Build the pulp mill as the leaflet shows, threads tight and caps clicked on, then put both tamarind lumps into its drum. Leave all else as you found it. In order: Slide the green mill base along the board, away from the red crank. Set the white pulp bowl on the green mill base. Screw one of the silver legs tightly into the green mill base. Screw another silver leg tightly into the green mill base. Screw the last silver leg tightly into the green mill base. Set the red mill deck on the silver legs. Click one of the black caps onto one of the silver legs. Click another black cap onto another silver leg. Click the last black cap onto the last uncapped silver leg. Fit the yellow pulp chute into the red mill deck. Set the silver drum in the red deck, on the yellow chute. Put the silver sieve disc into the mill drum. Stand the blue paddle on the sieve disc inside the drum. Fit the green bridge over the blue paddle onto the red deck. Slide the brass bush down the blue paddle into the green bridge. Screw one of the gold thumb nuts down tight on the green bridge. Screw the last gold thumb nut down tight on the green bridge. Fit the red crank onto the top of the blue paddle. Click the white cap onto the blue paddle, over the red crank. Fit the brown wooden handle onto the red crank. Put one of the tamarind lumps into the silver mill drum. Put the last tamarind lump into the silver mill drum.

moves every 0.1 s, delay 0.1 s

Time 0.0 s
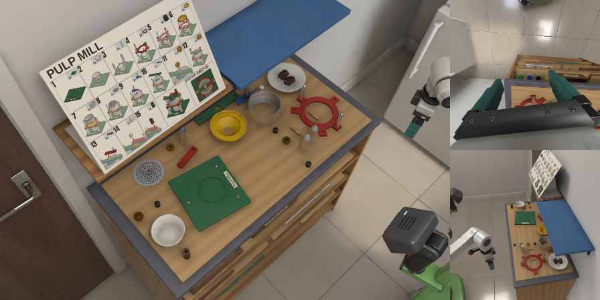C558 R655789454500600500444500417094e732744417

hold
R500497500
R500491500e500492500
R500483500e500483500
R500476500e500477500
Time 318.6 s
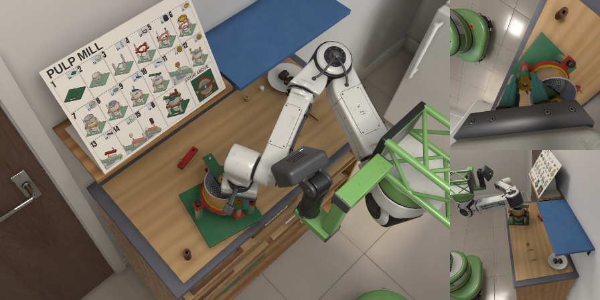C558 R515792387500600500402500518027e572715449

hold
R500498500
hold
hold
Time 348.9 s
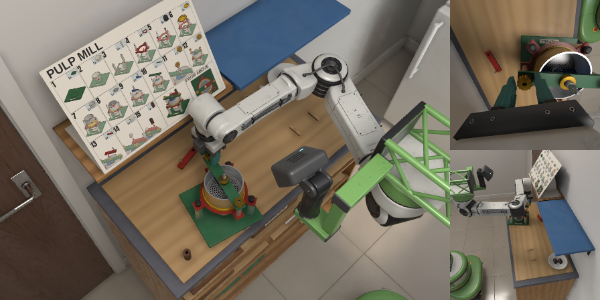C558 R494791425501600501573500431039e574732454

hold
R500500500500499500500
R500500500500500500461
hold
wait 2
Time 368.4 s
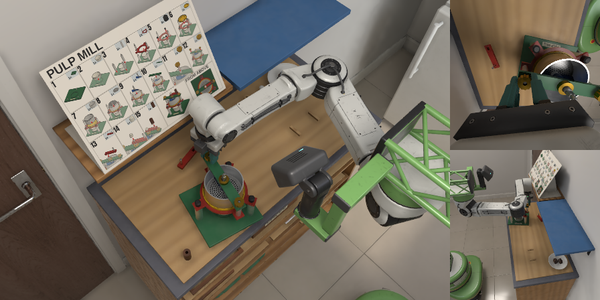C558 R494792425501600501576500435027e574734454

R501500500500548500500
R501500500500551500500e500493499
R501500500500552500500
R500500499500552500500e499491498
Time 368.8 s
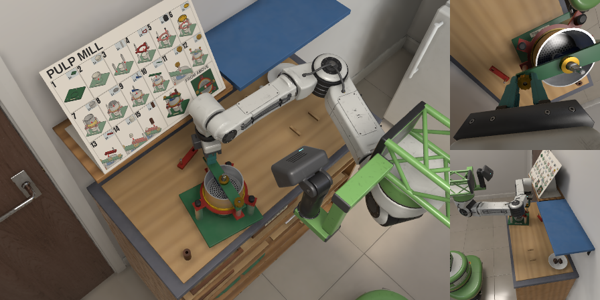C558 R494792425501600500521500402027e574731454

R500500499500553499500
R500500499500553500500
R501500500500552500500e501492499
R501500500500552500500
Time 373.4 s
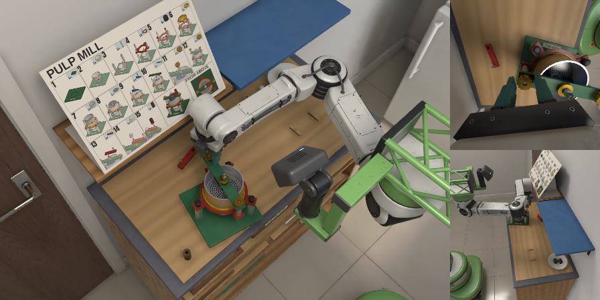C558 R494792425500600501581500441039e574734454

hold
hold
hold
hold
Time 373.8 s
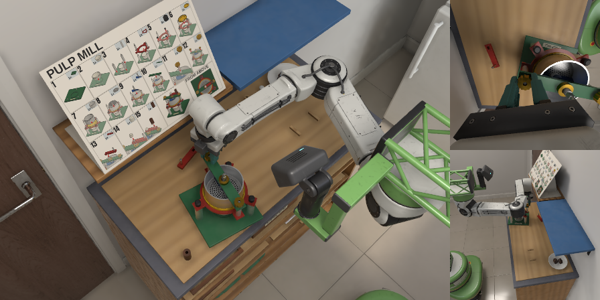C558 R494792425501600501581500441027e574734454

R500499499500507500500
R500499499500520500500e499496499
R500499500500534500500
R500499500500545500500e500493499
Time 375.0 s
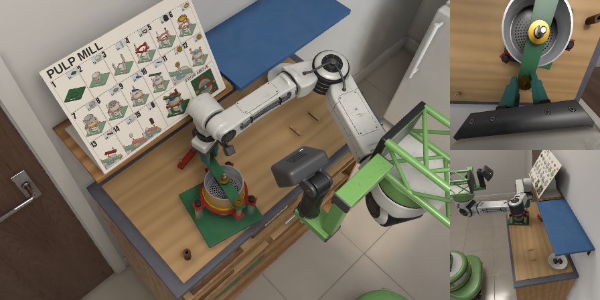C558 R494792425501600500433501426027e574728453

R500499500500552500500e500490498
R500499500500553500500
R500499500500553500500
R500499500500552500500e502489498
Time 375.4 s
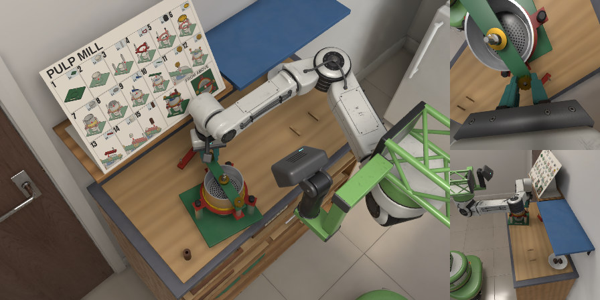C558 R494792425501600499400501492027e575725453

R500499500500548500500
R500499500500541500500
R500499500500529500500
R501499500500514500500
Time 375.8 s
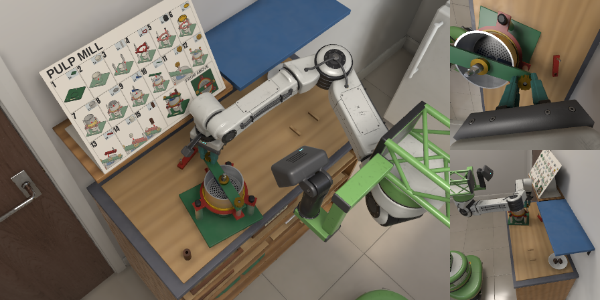C558 R494792425500600499413500549027e575721452

hold
hold
R500499500500500500512
hold
hold
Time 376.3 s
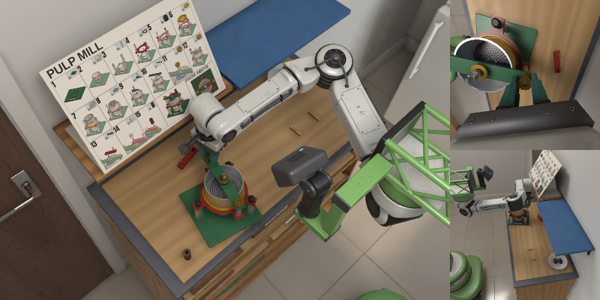C558 R494792425500600499419500559027e575721452

hold
hold
hold
R500500499500498500500
R500500499500486500500e500500500
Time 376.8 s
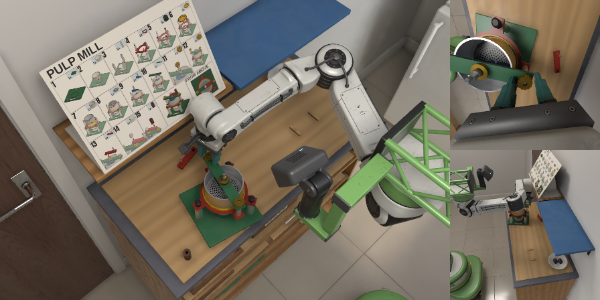C558 R494792425500600499419500559039e575721452

R501500499500472500500
R501499500500460500500
R500499500500453500500e500508502
R500500500500449500500
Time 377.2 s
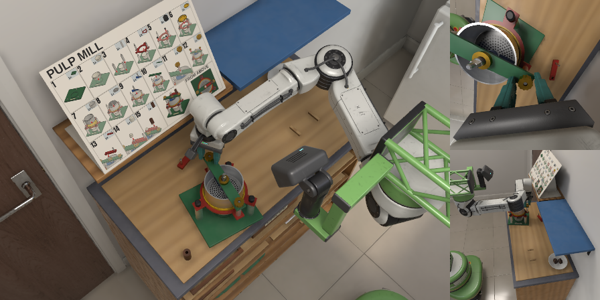C558 R494792425500600499404500527039e575722452

R500500500500448500500e498508501
R501500500500447500500
R500500500500447500500e499507501
R500500500500448500500
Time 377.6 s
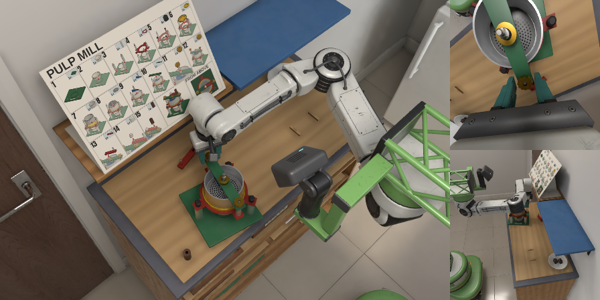C558 R494792425501600499411500455039e575726453

R500499500500448500500
R501499500500448500500e499507501
R500500500500448500500
R500500500500448500500e500505501
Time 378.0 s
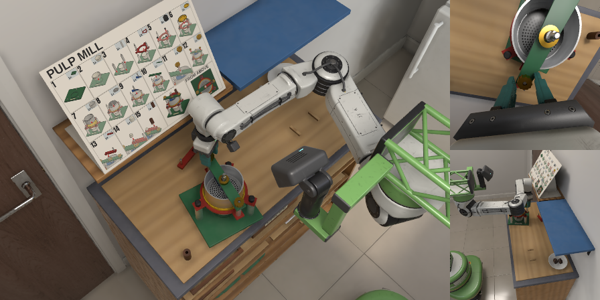C558 R494792425501600500466500406039e574730453

R500500500500447500500
R500499500501447501500e501505501
R500500500500449500500
R501500500500455500500
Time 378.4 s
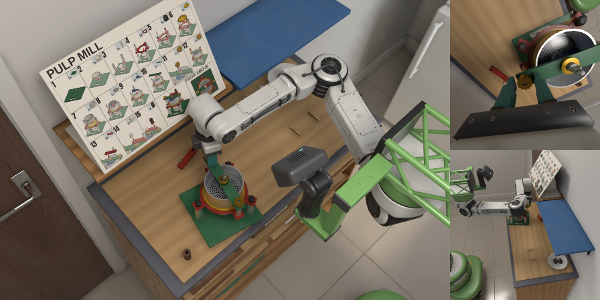C558 R494792425501600501540501409039e574732454

R500500500500464500500e499502500
R500499500500479500500
hold
R500500500
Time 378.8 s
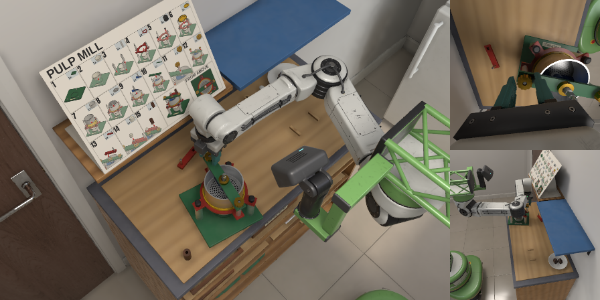C558 R494792425501600501579500439039e574733454

R500500500500500500461
hold
hold
hold
hold
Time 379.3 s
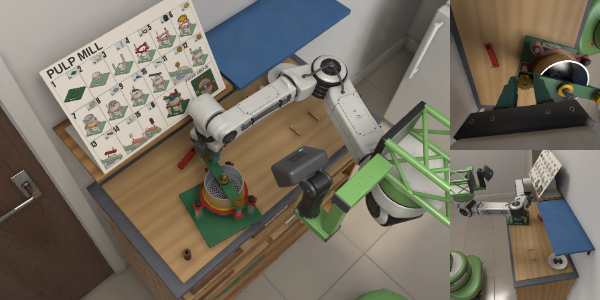C558 R494792425501600501581500441029e574734454

hold
R500499500500503500500
R500499500500513500500
R500500500500525500500
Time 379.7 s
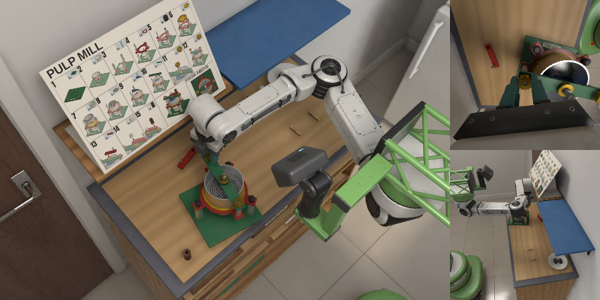C558 R494792425501600501580500440027e574734454

R500500500500536500500e499495499
R500500500500544500500
R501500500500547500500
R501500499500548500500e500493499
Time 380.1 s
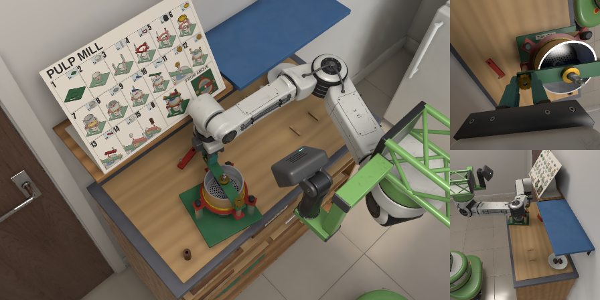C558 R494792425501600501543500410027e574732454

R501500499500548500500
R500500499500548500500
R500500499500548500500e500494499
R500500499500548500500
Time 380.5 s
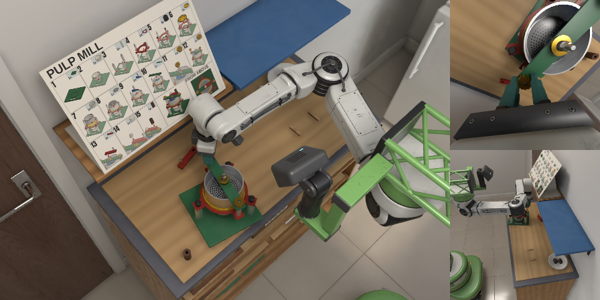C558 R494792425501600500484500401027e574730454

R501500499500548500500e499491498
R501500499500546500500
R501500499500541500500
R500500499500533499500
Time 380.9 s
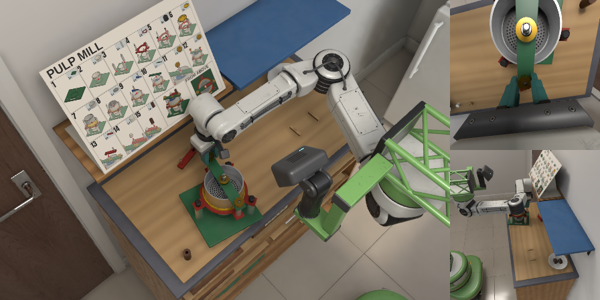C558 R494792425501600499420500440027e575727453

R500500499500519500500
R500499499500507500500e500496499
hold
hold
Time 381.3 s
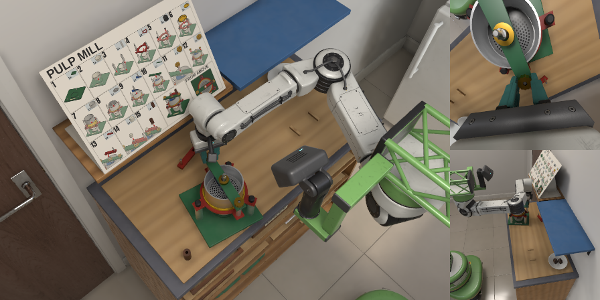C558 R494792425500600499405500468027e575726453

hold
R501499499500500500512
hold
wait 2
R500500500
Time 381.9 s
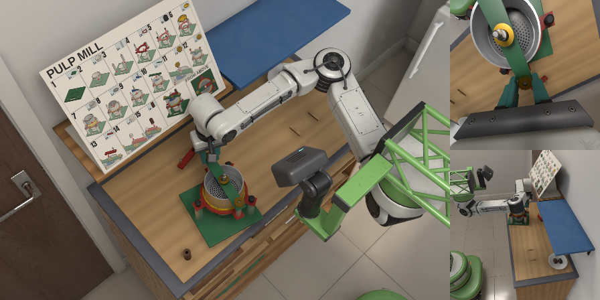C558 R494792425500600499405500468035e575725453

hold
R500500500500492500500
R500500500500480500500
R500499500500467500500e500504501
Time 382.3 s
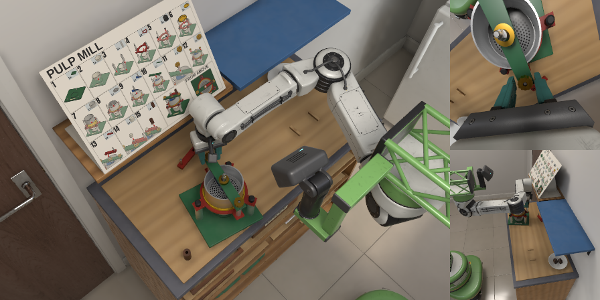C558 R494792425501600499407500464039e575726453

R500499501500456500500
R500500500500450500500
R500500500500448500500e499508501
R500499500500448500500
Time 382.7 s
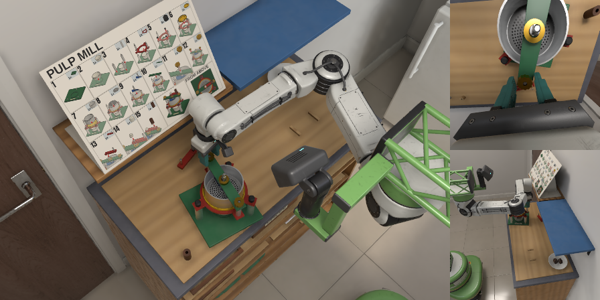C558 R494792425501600499442500419039e575729453

R500500500500449500500e498505500
R500500500500449500500
R500499500501448500500e501505501
R500500500501448500500
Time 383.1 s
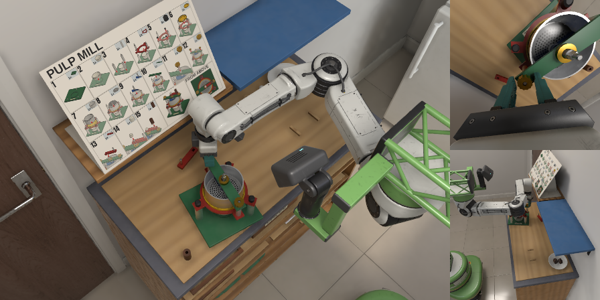C558 R494792425501600500512500401039e574732454

R501500500500448500500e501504501
R500500500500452500500
R500499500500459500500
R500500500500472500500
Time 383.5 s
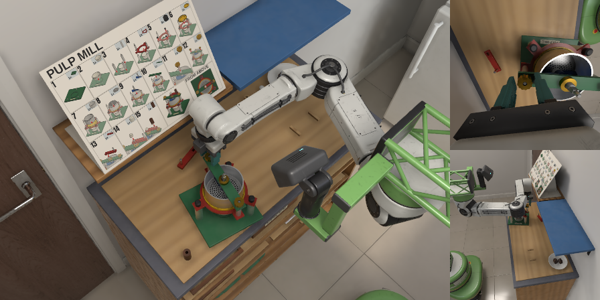C558 R494792425501600501570500429039e574734454

R500499500500487500500
hold
hold
R500500500500500500461
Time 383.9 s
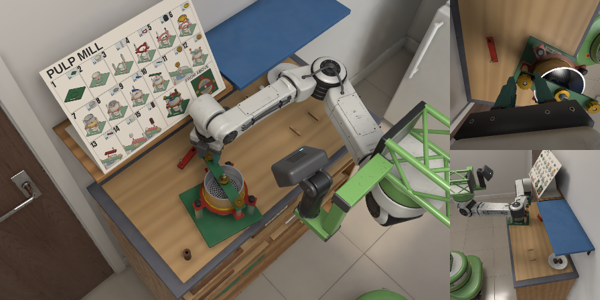C558 R494792425500600501590500456039e574735454

hold
hold
hold
hold
hold
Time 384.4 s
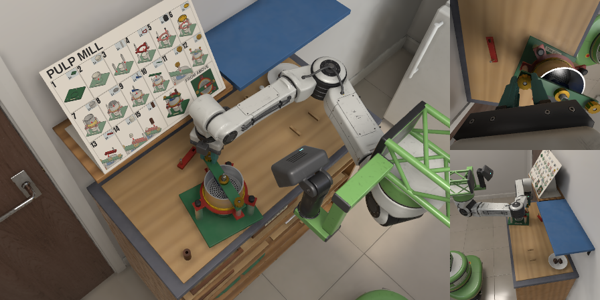C558 R494792425500600501590500456027e574735454

R501500500500505500500e501497500
R501500500500514500500e502494500
R501500500500524500500
R500500500500531500500
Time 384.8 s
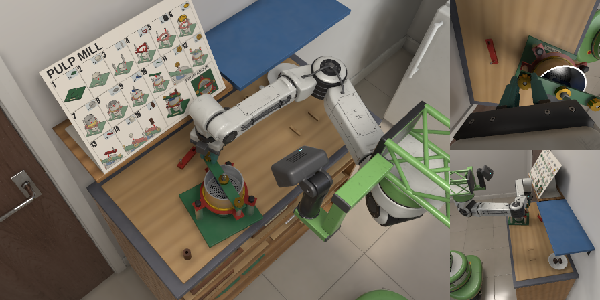C558 R494792425500600501586500448027e574734454

R500500499500532500500
R501500500500529500500
R501500500500526500500e499495499
R501500500500526500500
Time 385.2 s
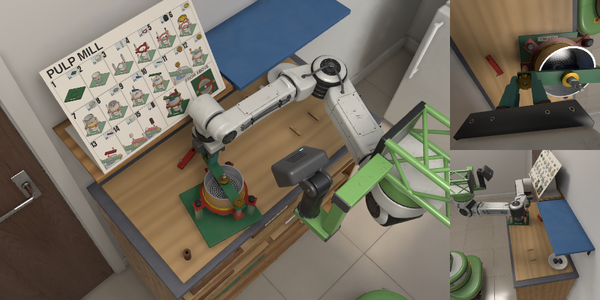C558 R494792425501600501560500420027e574734454

R501500499500527500500
R501500499500527500500
R501500499500527500500e499495499
R500500499500527500500
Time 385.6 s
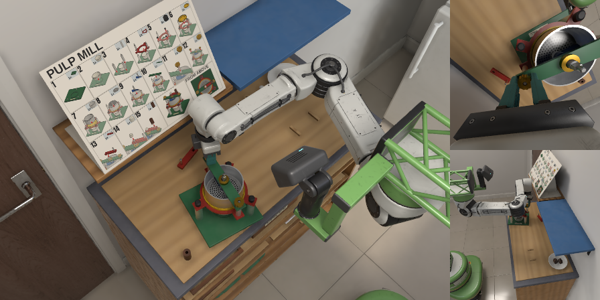C558 R494792425501600501521500402027e574732454

R500500500500522500500
R500500500500512500500
hold
hold
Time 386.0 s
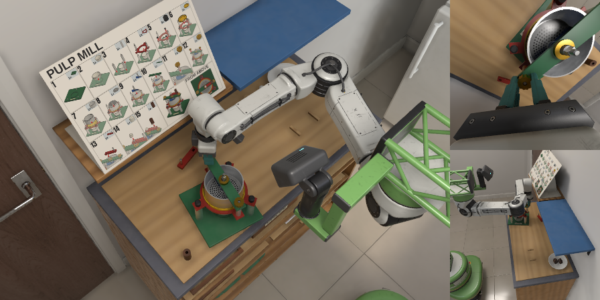C558 R494792425501600500494500400027e574731454

R500500499500502500514
hold
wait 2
R501500500500502500500
hold
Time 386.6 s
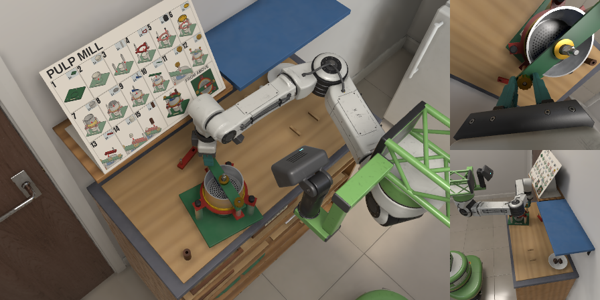C558 R494792425501600500492500400038e574731454

hold
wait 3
R500498500
R500494500
R500488499500499500495
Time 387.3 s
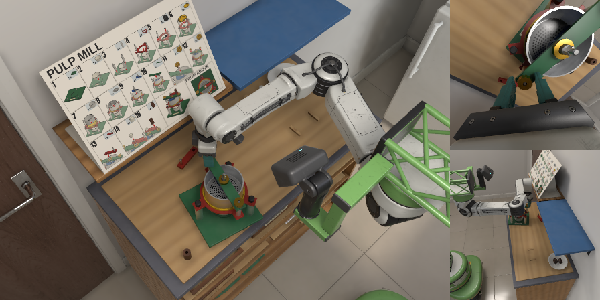C558 R494792425501600500491500400041e574731454

R500481495500495499500
R500478489500491498500
R498483479500490497500e487488492
R496493468500490497500e480491489
